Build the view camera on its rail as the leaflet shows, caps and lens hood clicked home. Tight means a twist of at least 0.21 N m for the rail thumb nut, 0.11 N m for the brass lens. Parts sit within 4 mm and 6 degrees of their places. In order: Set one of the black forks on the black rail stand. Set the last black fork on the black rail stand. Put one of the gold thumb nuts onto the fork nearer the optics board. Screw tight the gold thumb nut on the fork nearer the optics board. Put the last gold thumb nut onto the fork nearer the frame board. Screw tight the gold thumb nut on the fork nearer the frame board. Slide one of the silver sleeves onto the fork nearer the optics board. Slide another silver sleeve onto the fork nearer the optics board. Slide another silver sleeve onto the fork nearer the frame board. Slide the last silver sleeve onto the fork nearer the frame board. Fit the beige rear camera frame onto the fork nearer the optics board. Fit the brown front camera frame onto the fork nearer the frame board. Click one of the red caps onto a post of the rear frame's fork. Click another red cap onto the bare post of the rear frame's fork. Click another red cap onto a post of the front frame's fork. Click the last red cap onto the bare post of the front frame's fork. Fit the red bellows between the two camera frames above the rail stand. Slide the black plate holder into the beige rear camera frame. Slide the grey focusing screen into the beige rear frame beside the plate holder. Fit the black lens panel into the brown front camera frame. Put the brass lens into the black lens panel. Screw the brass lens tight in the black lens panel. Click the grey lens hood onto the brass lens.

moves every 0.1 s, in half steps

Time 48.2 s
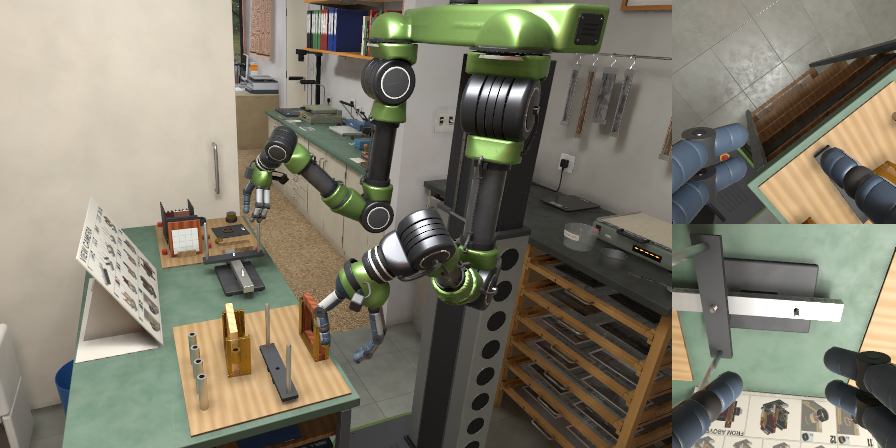C522 R444624573476597491553505415051t500465646i512533646m488533646e533623582 L507624421476597490407480531046t500532645i512469647m488469647e577623480

hold
hold
hold
hold
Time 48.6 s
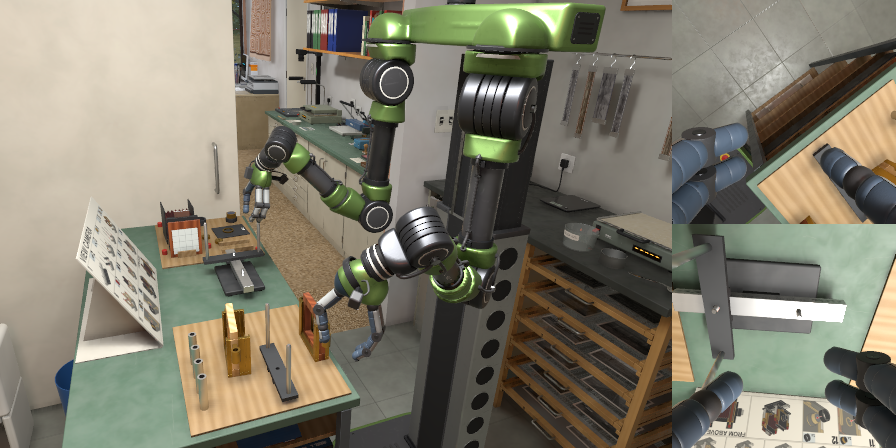C522 R444624574476597490553504415051t500465646i512533646m488533646e533623582 L507624422476597490407480531046t500532645i512469647m488469647e577623480

R505500487500498500500
R511502474500494500500
R517504447501488498500
R526506420501480498500
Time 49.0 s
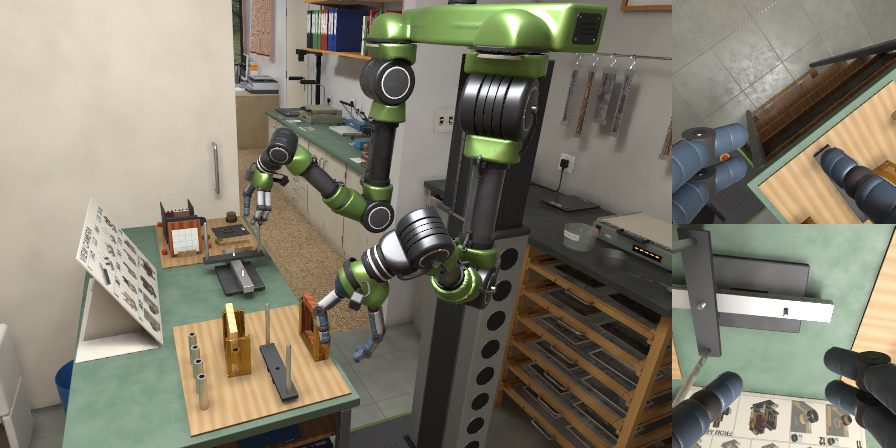C522 R445624568477597490556505418051t500465646i512533646m488533646e533623582 L507624422476597490407480531046t500532645i512469647m488469647e577623480

R532508390502470496500
R540510369502462494500
R543510358502452494500
R545510352503446493500
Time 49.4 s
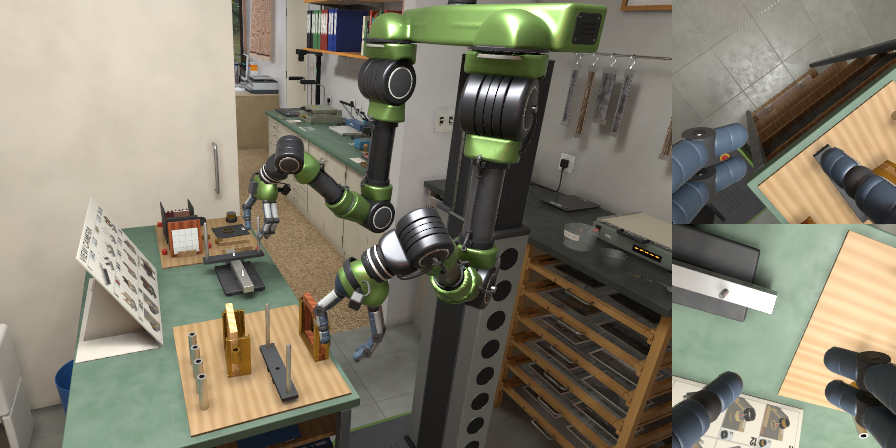C522 R452626546482598487574505433051t500465646i512533646m488533646e533623581 L507624422476597490407480531046t500532645i512469647m488469647e577623480

R543510351503440493500
R543510351503436493500
R543510351505434493500
R545510352505432493500
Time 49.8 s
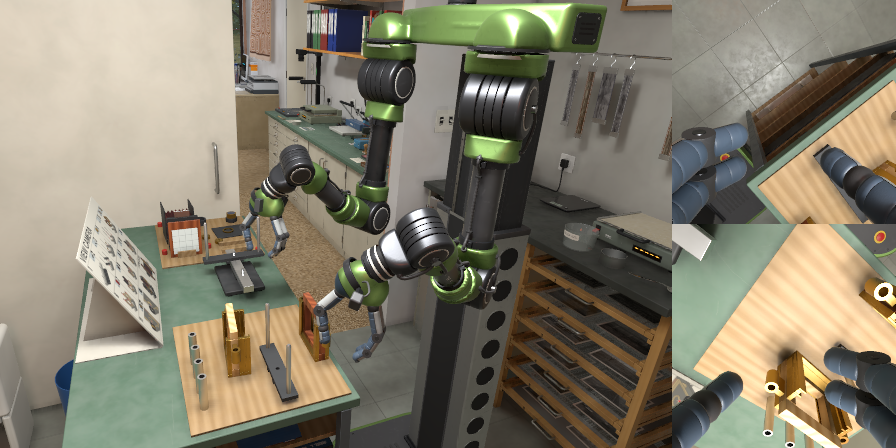C522 R459628520491599486593503464051t500465646i512533646m488533646e529623575 L507624422476597490407480531046t500532645i512469647m488469647e577623480

R544510349506432496500
R544510349506434496500
R544510349506436496500
R546510350506438496500
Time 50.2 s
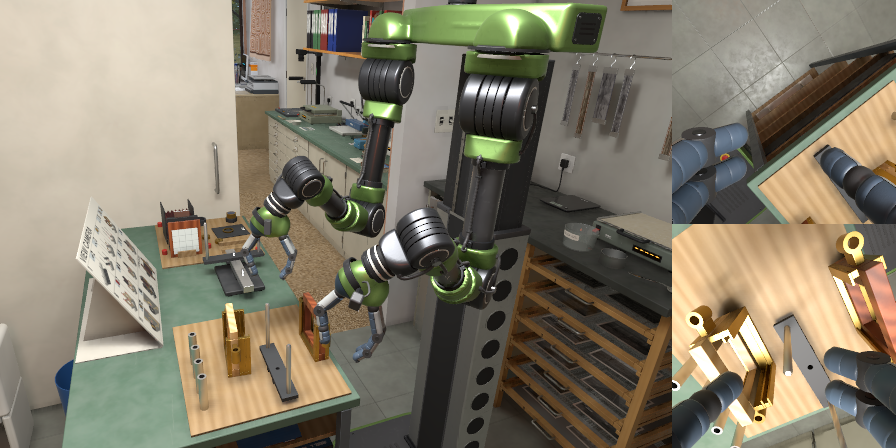C522 R467631495499599489600501501051t500465646i512533646m488533646e524621565 L507624422476597490407480531046t500532645i512469647m488469647e577623480

R546512350505444498500
R545516352504448500500
R541524366503458499500
R535530387500466500500
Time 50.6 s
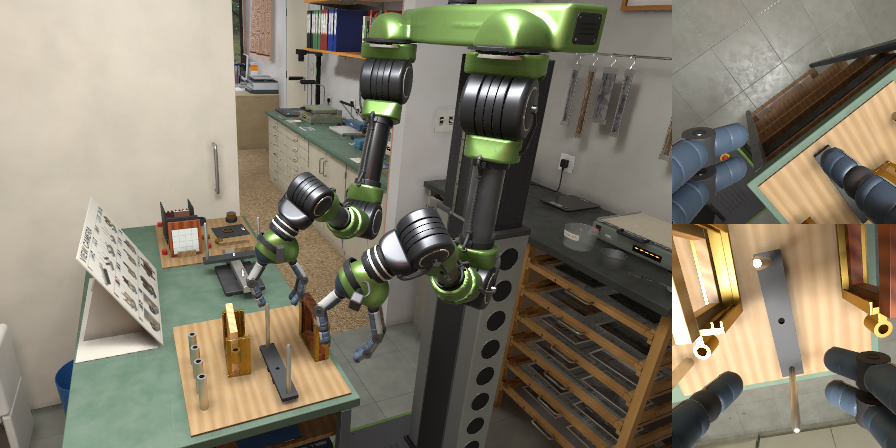C522 R474634470502600494595500530051t500465646i512533646m488533646e522617552 L507624422476597490407480531046t500532645i512469647m488469647e577623480

R523532421500478500500
R514530454500486500500
R506518481
hold
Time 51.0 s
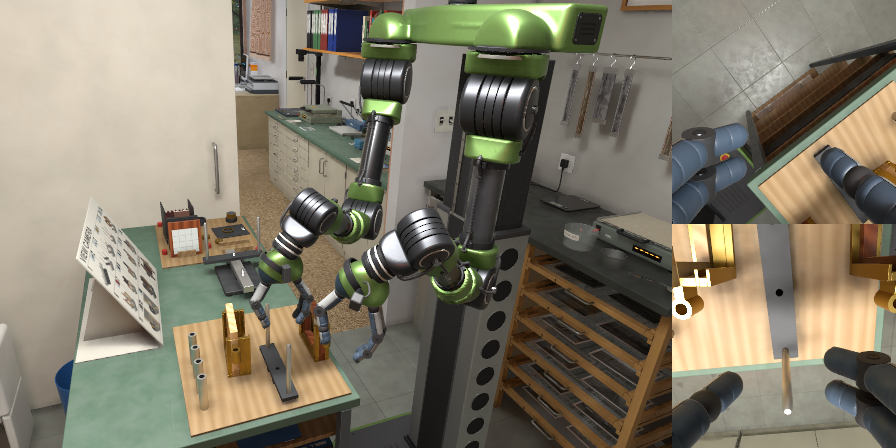C522 R477639462503600495593500537051t500465646i512533646m488533646e521615546 L507624422476597490407480531046t500532645i512469647m488469647e577623480

R500502500
hold
hold
R501498503
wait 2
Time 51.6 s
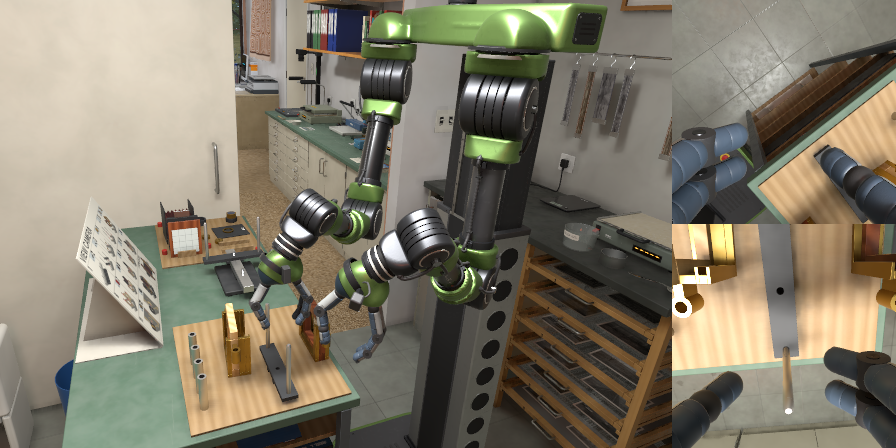C522 R476639462503600494593500538051t500465646i512533646m488533646e521615547 L507624422476597490407480531046t500532645i512469647m488469647e577623480

R500498506
hold
R500498504
hold
hold
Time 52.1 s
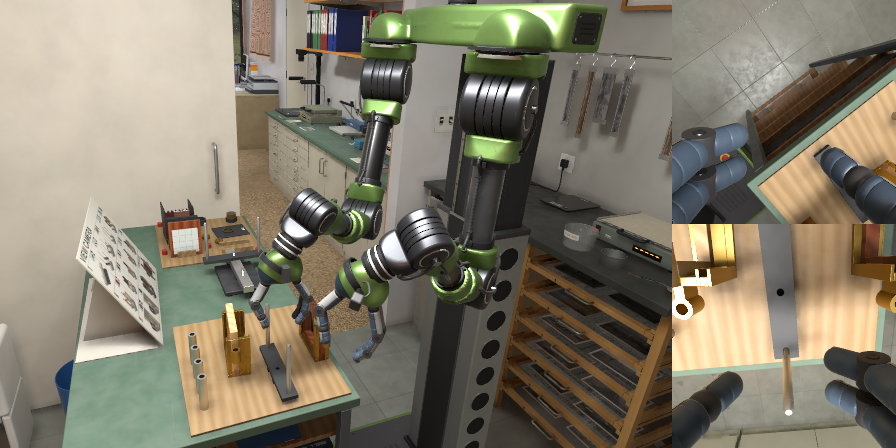C522 R476639462503600494593500538051t500465646i512533646m488533646e521615547 L507624422476597490407480531046t500532645i512469647m488469647e577623480

R501508503
R500522504
R500542504498500499500
R500558504
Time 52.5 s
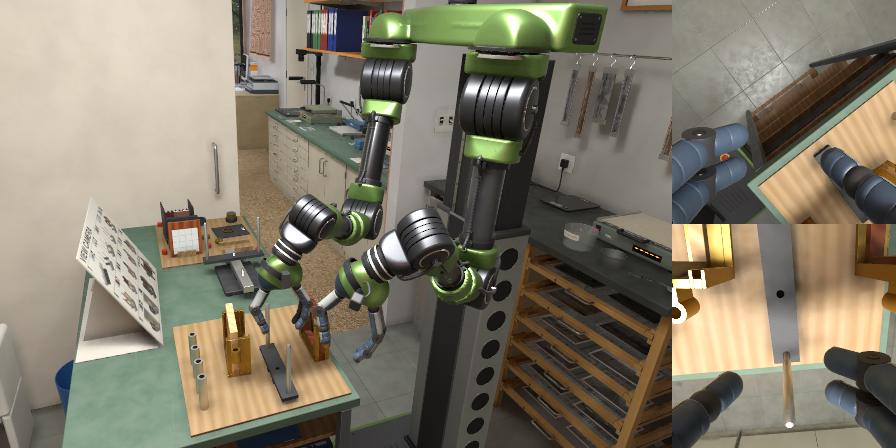C522 R476643462503600494593500538051t500465646i512533646m488533646e522616548 L507624422476597490407480531046t500532645i512469647m488469647e577623480

R500570504
R500576504
R501582503
R501588503
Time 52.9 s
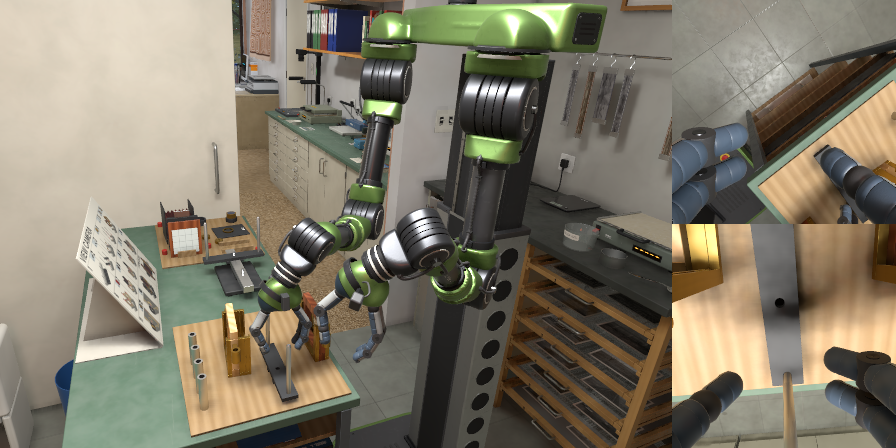C522 R476657462503600494593500538051t500465646i512533646m488533646e523617551 L507624422476597490407480531046t500532645i512469647m488469647e577623480

R501588503
R501586503
R501574503
R503558503
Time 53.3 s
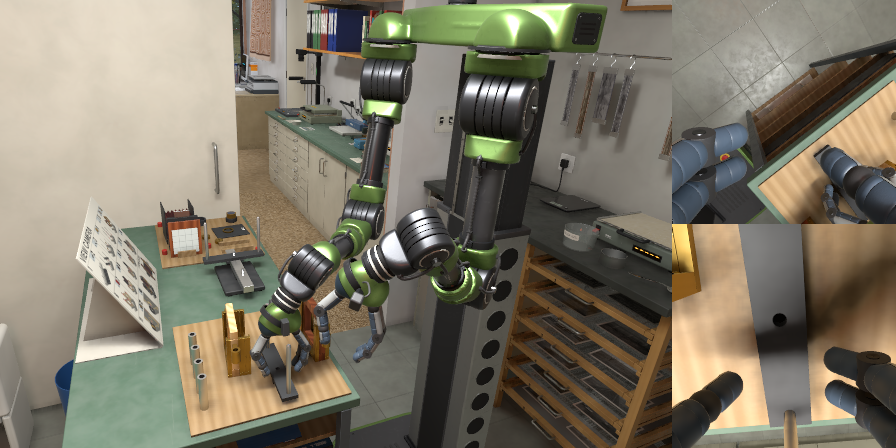C522 R476671462503600494593500538051t500465646i512533646m488533646e524618553 L507624422476597490407480531046t500532645i512469647m488469647e577623480

R503540503
R503528503t500504500i500496500m500496500
R501516503t500512500i500488500m500488500
Rt500512500
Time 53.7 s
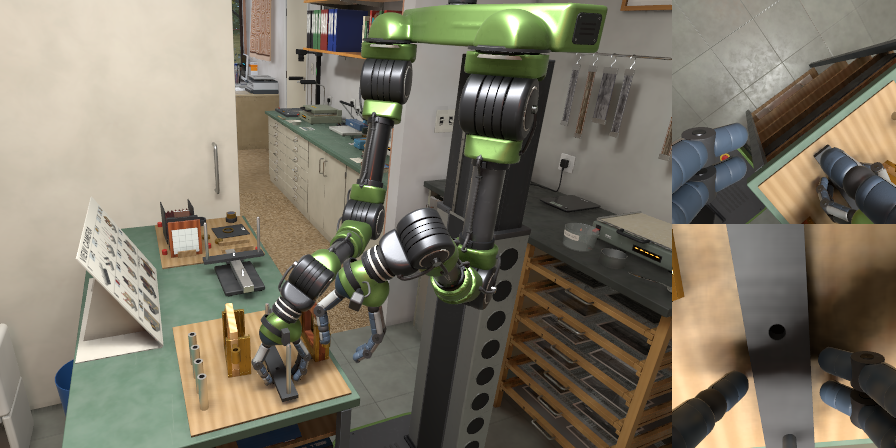C522 R476676462503600493593500538039t500471646i512527646m488527646e524618553 L507624422476597490407480531046t500532645i512469647m488469647e577623480

Rt500512500i500489500m500489500
Rt500507498i500496499m500496499
R501500503t500516493i500489496m500489496
Rt500526487i500481492m500481492
Rt500527487i500479492m500479492
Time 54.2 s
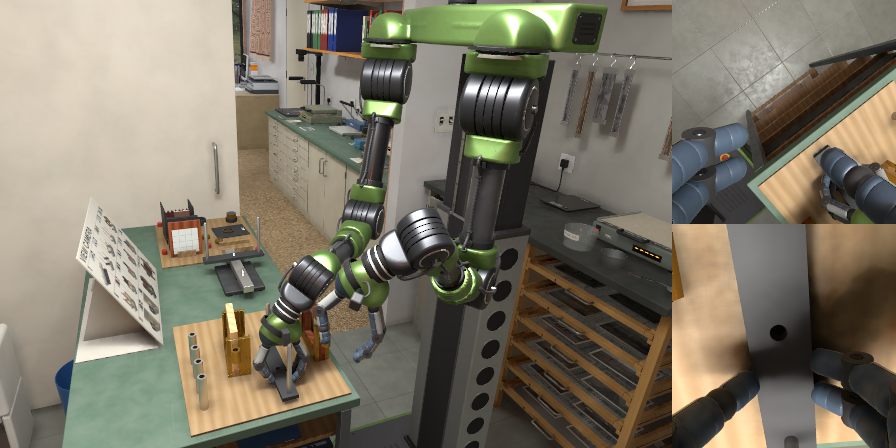C522 R476676462503600493593500538030t500477645i512524646m488524646e524618553 L507624422476597490407480531046t500532645i512469647m488469647e577623480

Ri500478492m500478492
Rt500525489m500477492
R501496503i500477492
R501484503
R501466503499502502500
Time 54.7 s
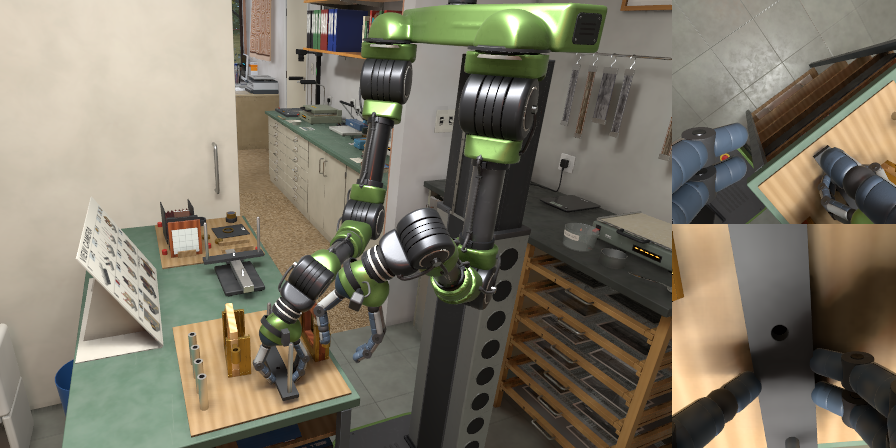C522 R476676462503600493593500538029t500477644i512524646m488524646e524618553 L507624422476597490407480531046t500532645i512469647m488469647e577623480

R498432506499508502500
R495400513500516500500
R487372532500526500500
R477364556500536500500
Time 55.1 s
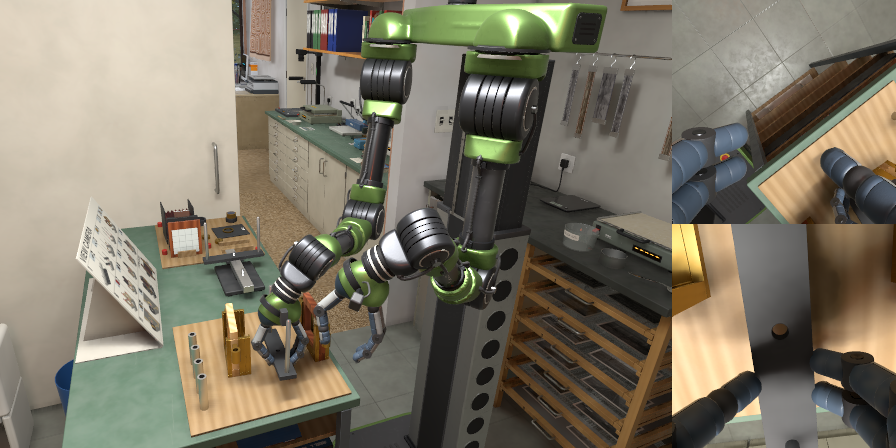C522 R476664463502600493595500532029t500477644i512524646m488524646e524618553 L507624422476597490407480531046t500532645i512469647m488469647e577623480

R462378588500546500500
R452402614501552498500
R441436636503558499500
R436464647503562499500
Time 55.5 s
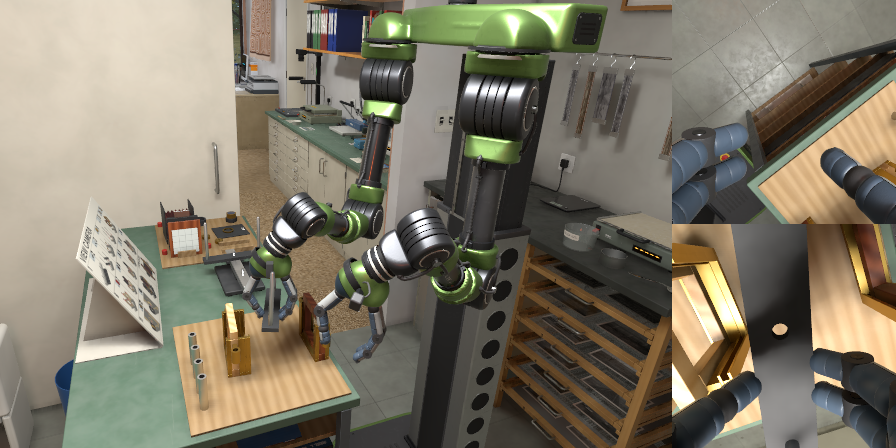C522 R468644481500600491600500502029t500477644i512524646m488524646e523619558 L507624422476597490407480531046t500532645i512469647m488469647e577623480

R434484652503564499500
R433494654503566499500
R433496654503568499500
R433498656502570501500
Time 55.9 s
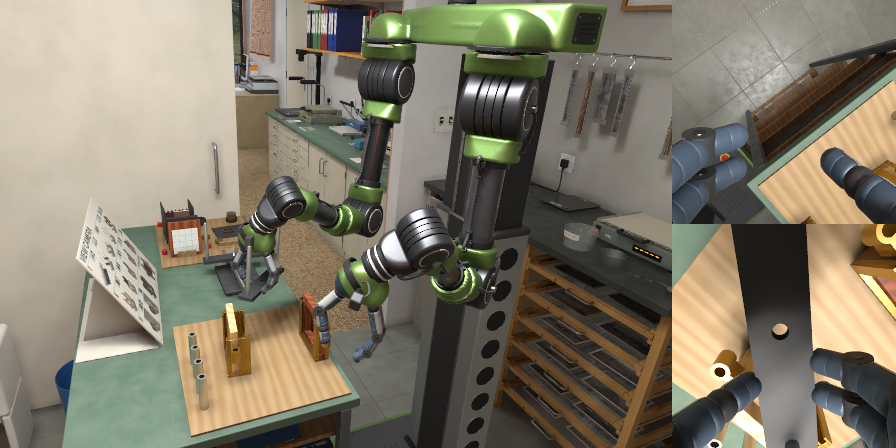C522 R456642506498600492594499465029t500477644i512524646m488524646e523621566 L507624422476597490407480531046t500532645i512469647m488469647e577623480

R433500656502570501500
R433500656502568501500
R433502656503564499500
R433506654503560499500
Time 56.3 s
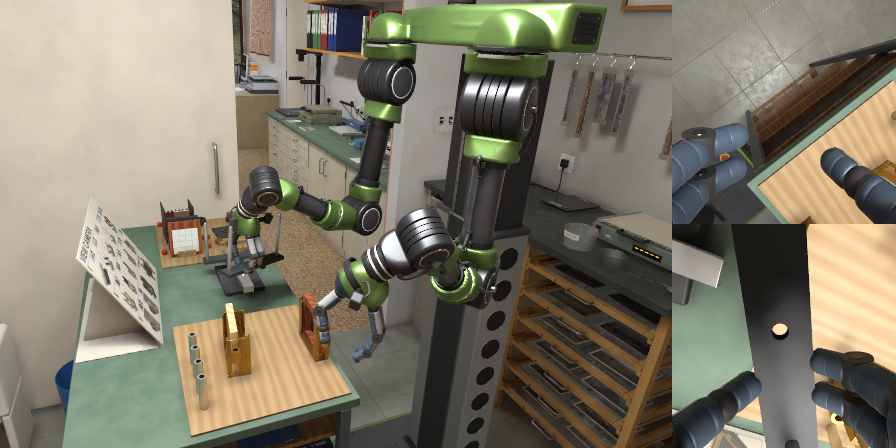C522 R444643532495600493573499432029t500477644i512524646m488524646e522622572 L507624422476597490407480531046t500532645i512469647m488469647e577623480

R434518652503556499500
R437534645503552499500
R449558622504544502500t500524490i500476491
R460574594504534502500
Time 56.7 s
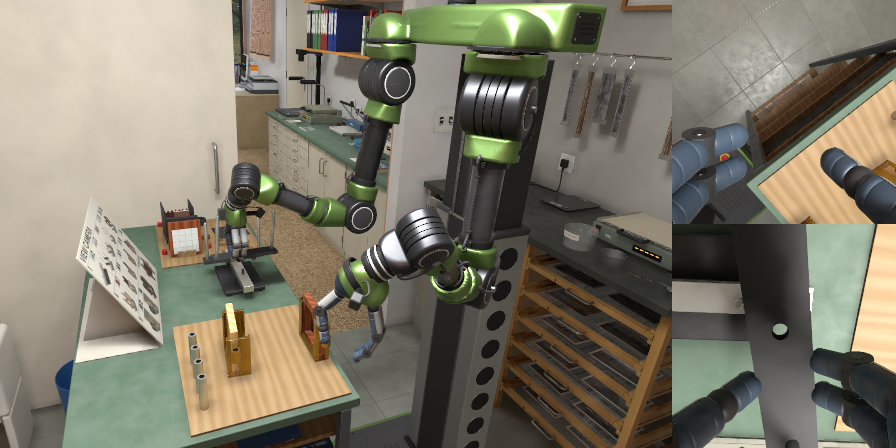C522 R433648556495600495549498413029t500477644i512524646m488524646e519622575 L507624422476597490407480531046t500532645i512469647m488469647e577623480

R479572558502522501500
R490558530502514501500
R497534512
hold
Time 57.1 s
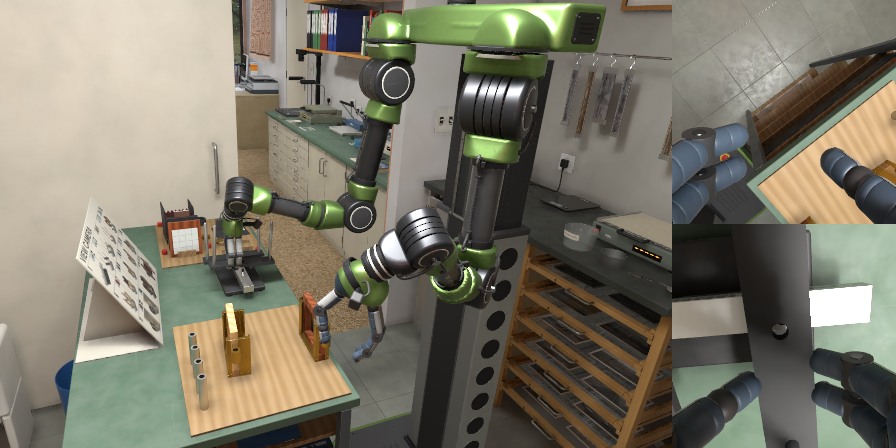C522 R430659563494600497539499408029t500477644i512524646m488524646e520622577 L507624422476597490407480531046t500532645i512469647m488469647e577623480

hold
hold
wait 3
R503498499
hold
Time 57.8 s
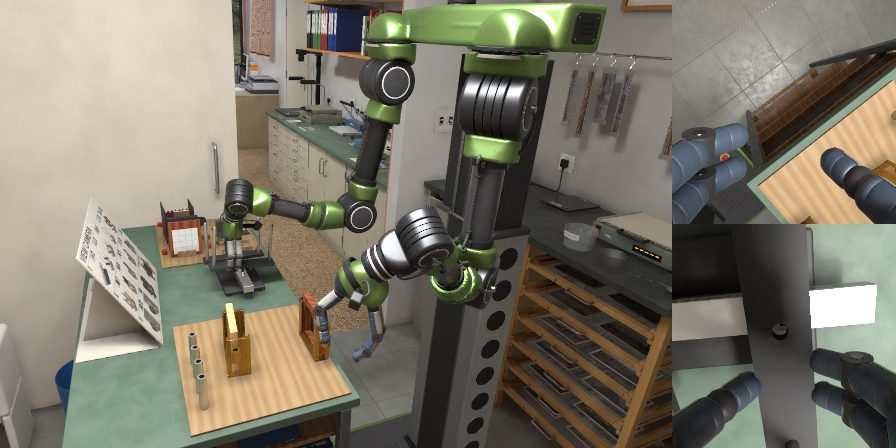C522 R430659563493600497539500408029t500477644i512524646m488524646e520622577 L507624422476597490407480531046t500532645i512469647m488469647e577623480

hold
hold
R502502501499500491500
R502506501497500486500
R500512500497500486500
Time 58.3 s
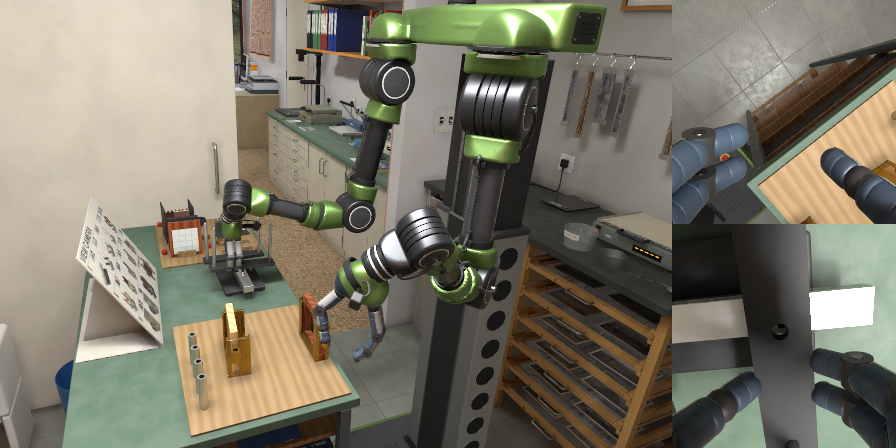C522 R430660563497600496539498408029t500477644i512524646m488524646e518622576 L507624422476597490407480531046t500532645i512469647m488469647e577623480

R502518501498502488500
R502526501
R502528501
R504528500
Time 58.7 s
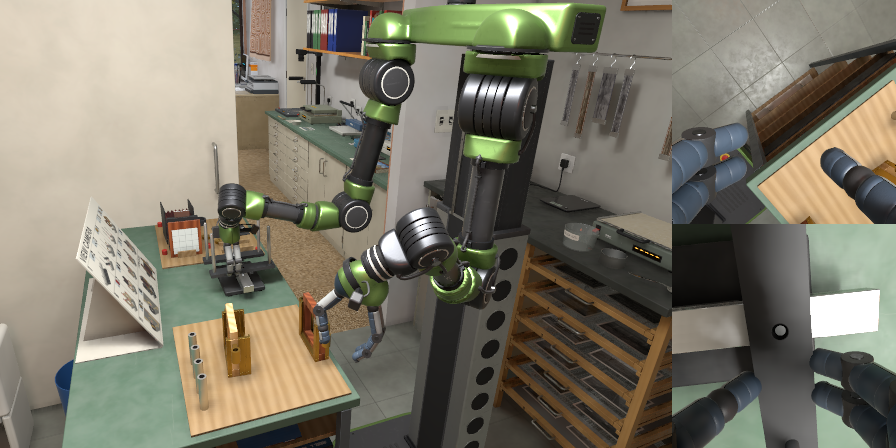C522 R430663563502600496538495408029t500477644i512524646m488524646e516621576 L507624422476597490407480531046t500532645i512469647m488469647e577623480

R504524500
hold
R504512502t500524491m500476491
R504510502
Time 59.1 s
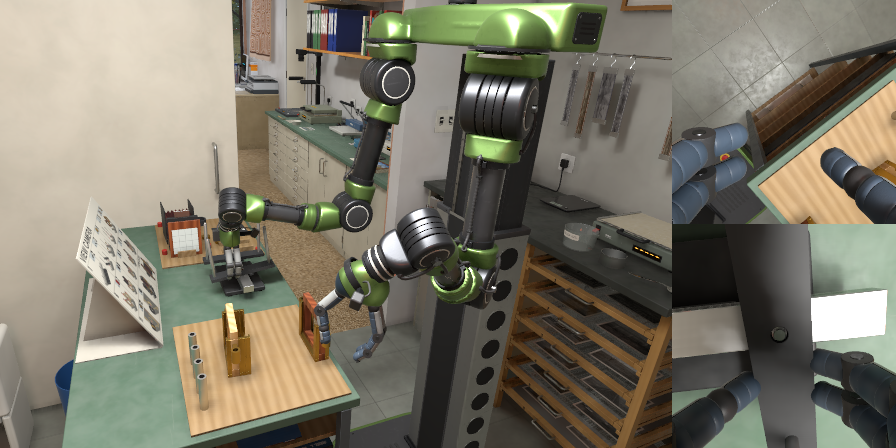C522 R430666563502600496538495408029t500477644i512523646m488524646e517621576 L507624422476597490407480531046t500532645i512469647m488469647e577623480

hold
hold
R504502502
R504494502
R504482502
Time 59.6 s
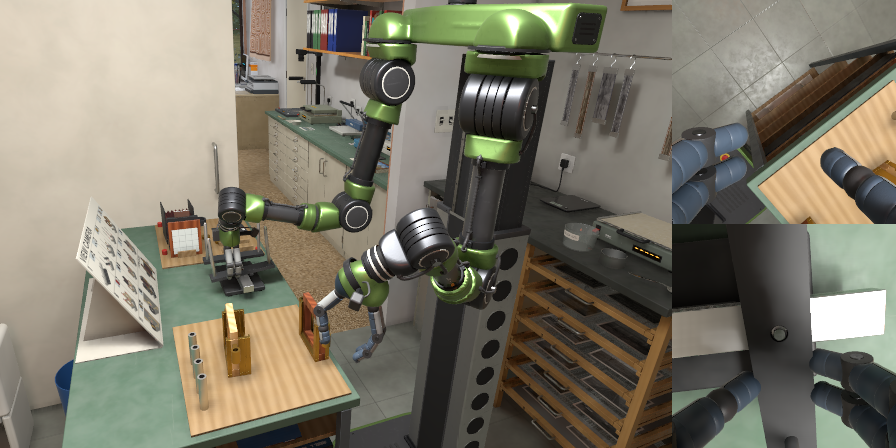C522 R430666563502600496538495408029t500477644i512523646m488524646e516621576 L507624422476597490407480531046t500532645i512469647m488469647e577623480

R504470502
R504466502
R504468502
R502478501
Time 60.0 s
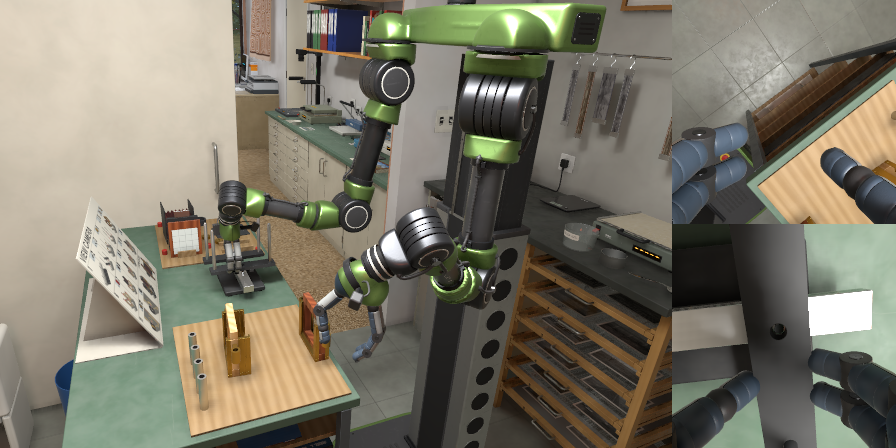C522 R430661563502600496538495408029t500476645i512523646m488523646e516621576 L507624422476597490407480531046t500532645i512469647m488469647e577623480

hold
hold
hold
hold
R502500501502498501500
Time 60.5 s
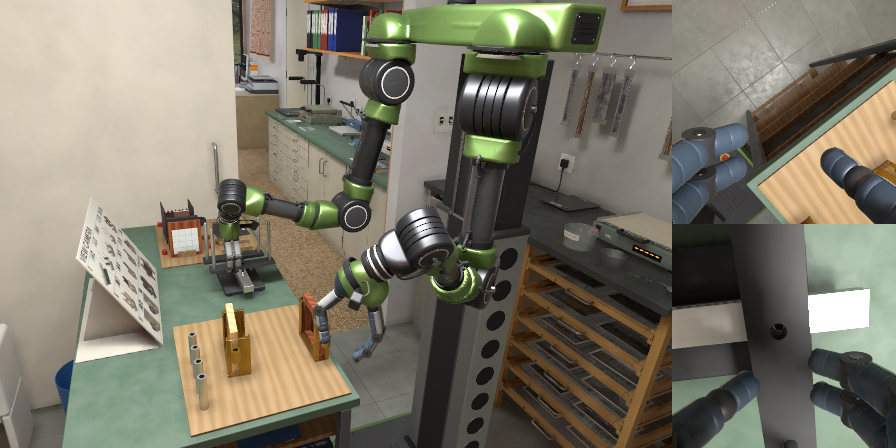C522 R430660563502600496538495408029t500476645i512523646m488523646e516621576 L507624422476597490407480531046t500532645i512469647m488469647e577623480

R503504499503498503500
R503512499
R502518501
R502524501
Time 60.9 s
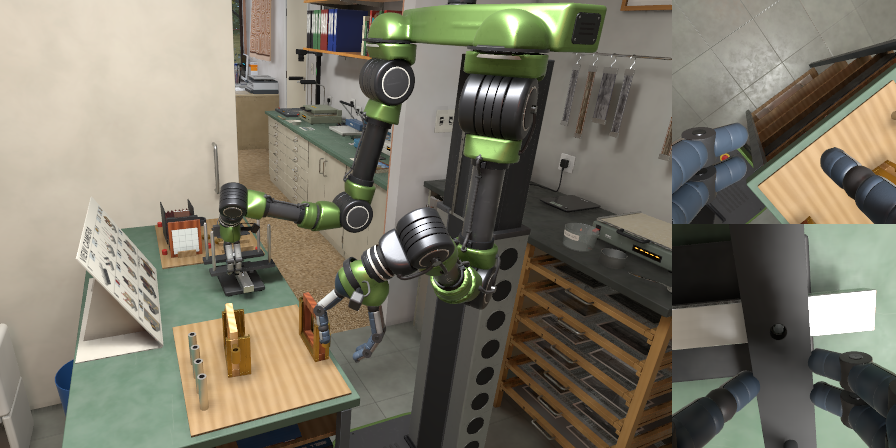C522 R430663563500600497539497408029t500476645i512523646m488523646e517621576 L507624422476597490407480531046t500532645i512469647m488469647e577623480

R502526501
R502524501
R502518501
R502510501
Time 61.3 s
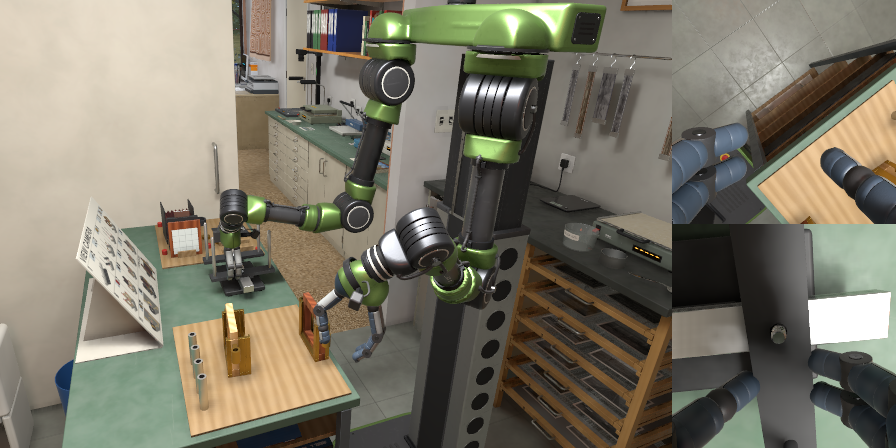C522 R430667563501600497539497408029t500476645i512523646m488523646e518621576 L507624422476597490407480531046t500532645i512469647m488469647e577623480

R502504501
hold
hold
R502500501t500513496i500488496m500488497
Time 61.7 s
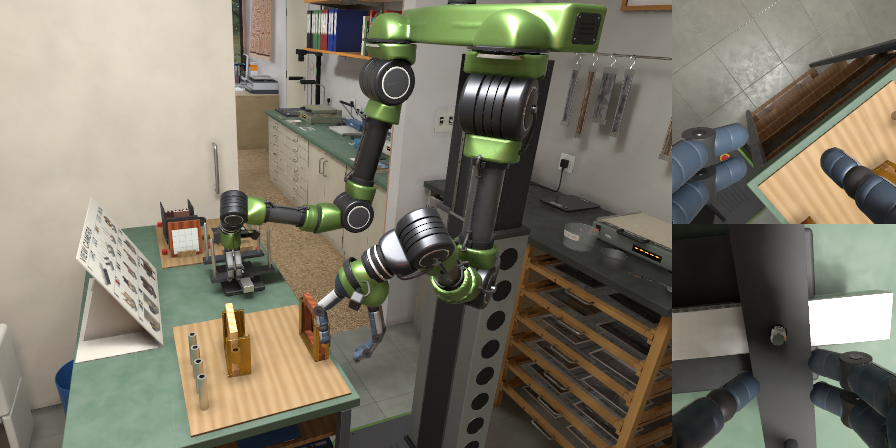C522 R430667563500600497539497408030t500476645i512523646m488523646e518621576 L507624422476597490407480531046t500532645i512469647m488469647e577623480

Rt500500501i500499500m500499500
Rt500498500i500501500m500501500
Rt500498500i500503500m500503500
Rt500497500i500504500m500504500
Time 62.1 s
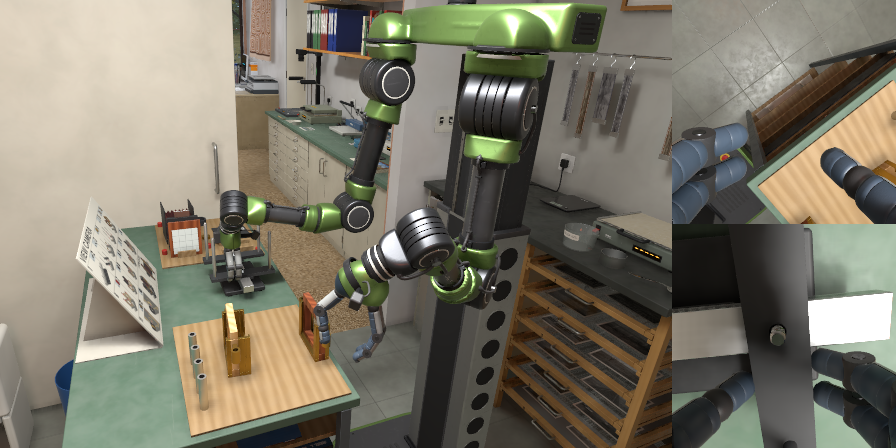C522 R430667562500600497539497408035t500473645i512525646m488525646e518621576 L507624422476597490407480531046t500532645i512469647m488469647e577623480

Rt500495500i500506500m500505500
Rt500495500
Rm500503500
hold
hold
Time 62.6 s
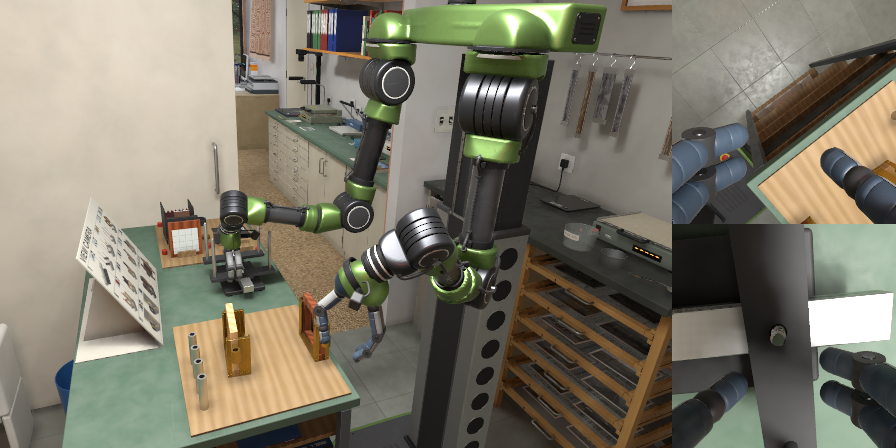C522 R430668563501600497539497408045t500468645i512531646m488530646e518621576 L507624422476597490407480531046t500532645i512469647m488469647e577623480

R501490503
R501478503
R501452503500506500500
R501422503502514501500
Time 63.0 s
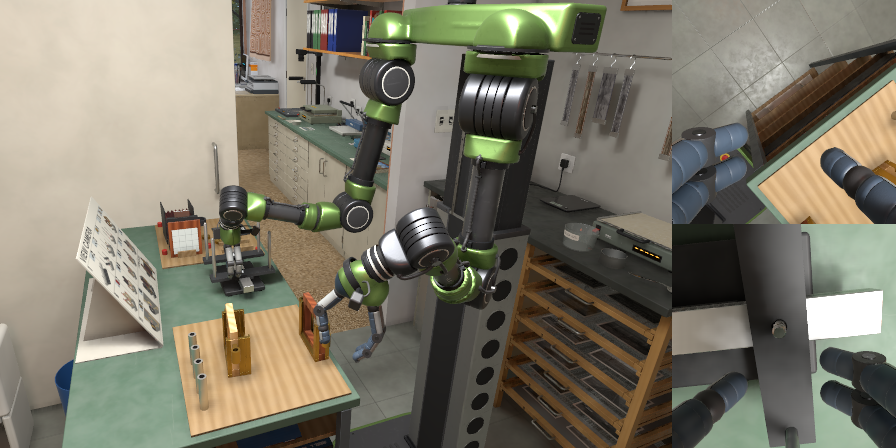C522 R430663563500600497537497407045t500468645i512531646m488530646e517621576 L507624422476597490407480531046t500532645i512469647m488469647e577623480

R500394504501526509500
R501372509499536523500
R497364523497542540500t500502500i500498500m500499500
R491366539496546552500t500511498i500492499m500492499
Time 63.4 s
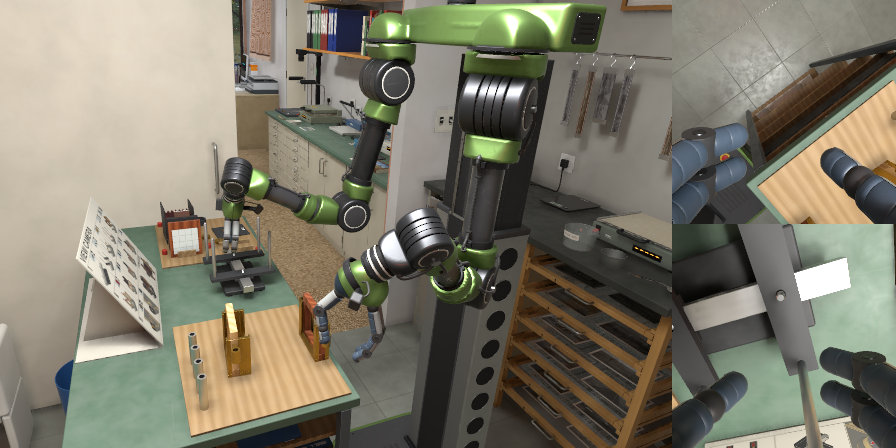C522 R429642565484599497518500402044t500469645i512530646m488530646e515621575 L507624422476597490407480531046t500532645i512469647m488469647e577623480

R483384558492550557500t500504500i500497500m500497500
R476408575488556556500t500513497i500490498m500490498
R471434583481560553500t500496501i500502501m500502501
R469458582472560547500
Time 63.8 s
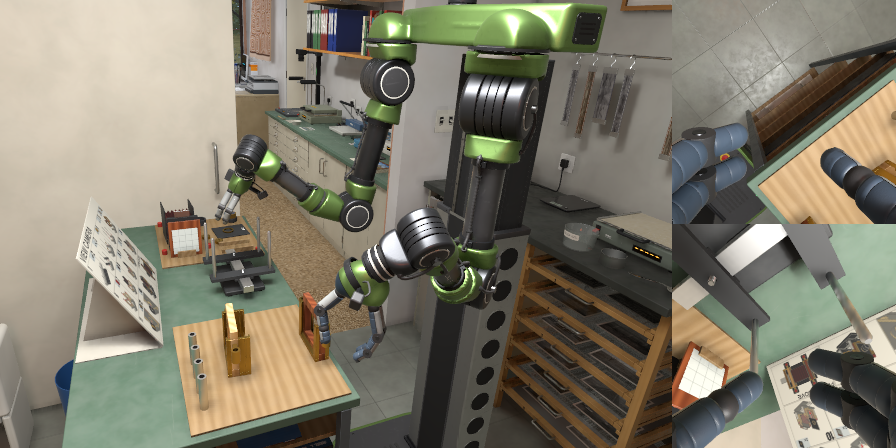C522 R424626577453588500486493401031t500476644i512524646m488524646e518622577 L507624422476597490407480531046t500532645i512469647m488469647e577623480

R472474575466560542500i500505501
R475486567460558540500
R480492559455558536500
R483496553452556534500
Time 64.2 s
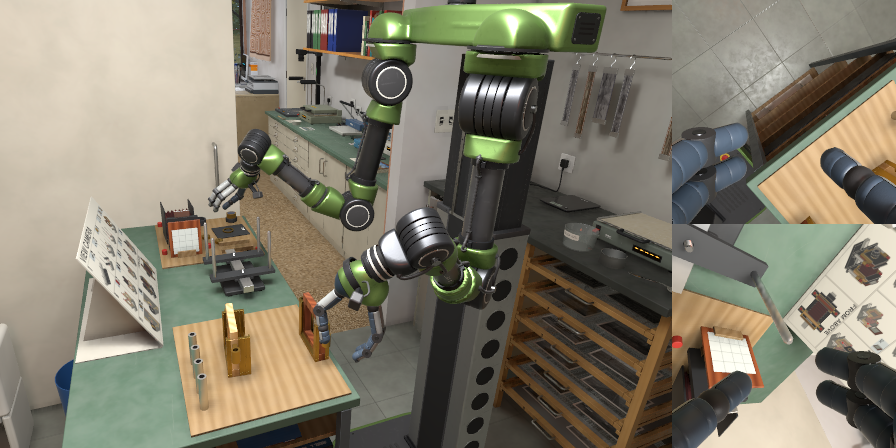C522 R418624588434575500459464416040t500471645i512528647m488528647e520622581 L507624422476597490407480531046t500532645i512469647m488469647e577623480

R483500547449556531500
R485500542446556528500
R486500540445556525500
R488500536443556522500
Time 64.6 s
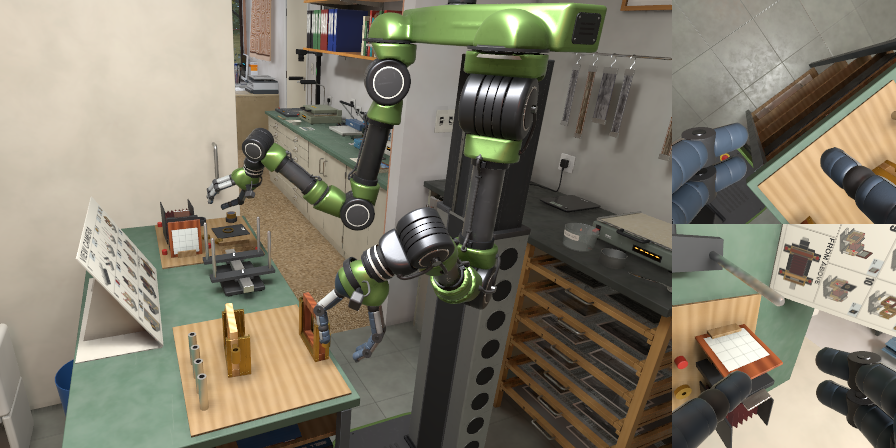C522 R415623595423564501445434449040t500471645i512528647m488528647e521622583 L507624422476597490407480531046t500532645i512469647m488469647e577623480

R488500536442554520500
R488500534441554517500
R488500534440556515500
R488500534442556511500
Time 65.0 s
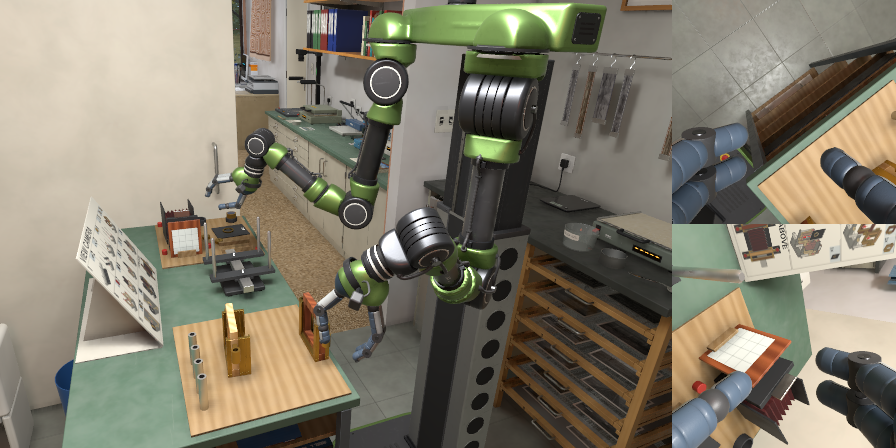C522 R413624600418557505442419488040t500471645i512528647m488528647e521622585 L507624422476597490407480531046t500532645i512469647m488469647e577623480

R488498534441556508500
R486498533440556504500
R486498535439554501500
R484498539439554497500
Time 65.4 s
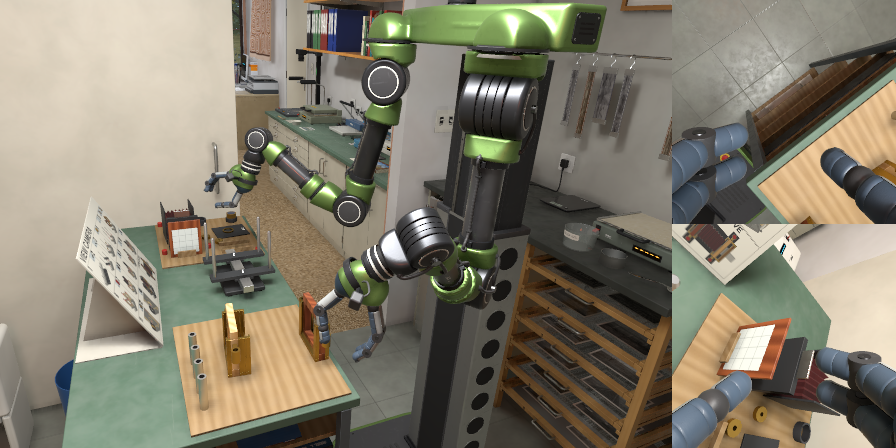C522 R410623606419558512449422536040t500471645i512528647m488528647e518622587 L507624422476597490407480531046t500532645i512469647m488469647e577623480

R483498543439554495500
R479496546441556491500
R477496551441556485500
R475496557443556481500
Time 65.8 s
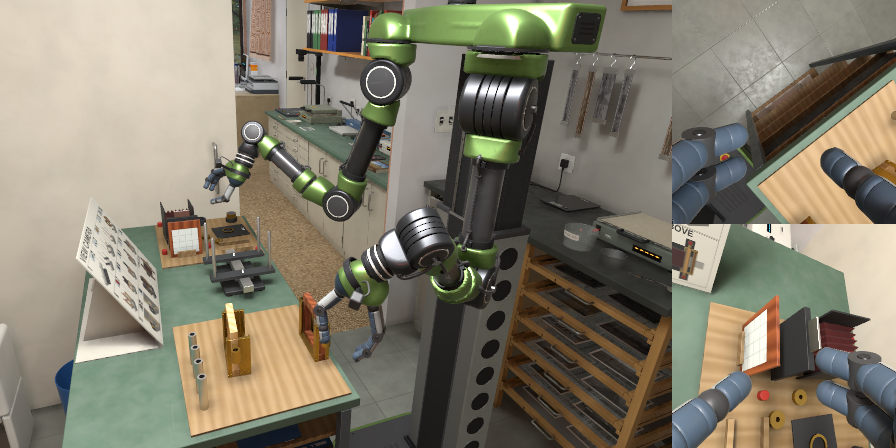C522 R407624614427567516464444574040t500471645i512528647m488528647e511620592 L507624422476597490407480531046t500532645i512469647m488469647e577623480

R473496562445556476500
R470496570448556473500
R466498575453556466500
R463502582457556461500
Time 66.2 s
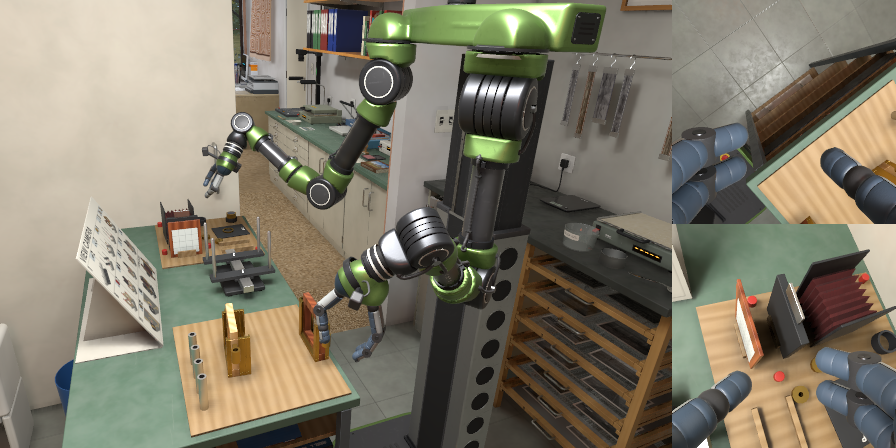C522 R401624625444582514486475596040t500471645i512528647m488528647e498614601 L507624422476597490407480531046t500532645i512469647m488469647e577623480

R462510584461552452500
R460520583466548445500
R465528576471548449500
R469540567479554461500
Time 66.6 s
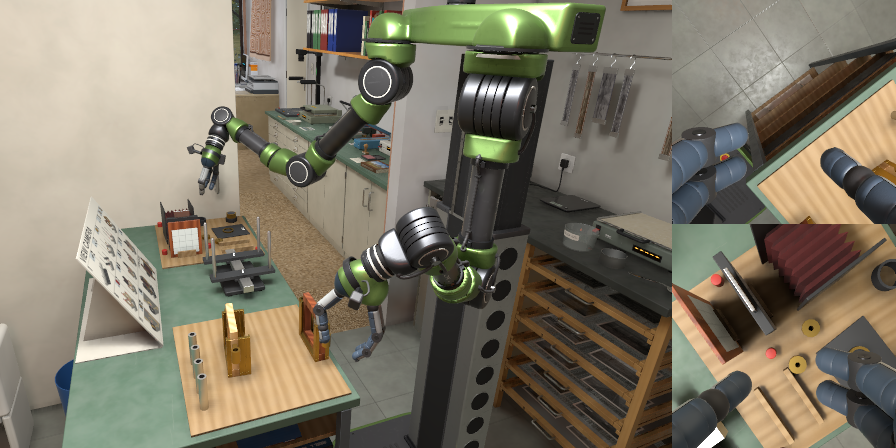C522 R394628640478597506515498599040t500471645i512528647m488528647e482600613 L506624422476597490407480531046t500532645i512469647m488469647e577623480

R476556559486564475500
R480574550494572489500
R483596541500578500500
R488618530503580503500
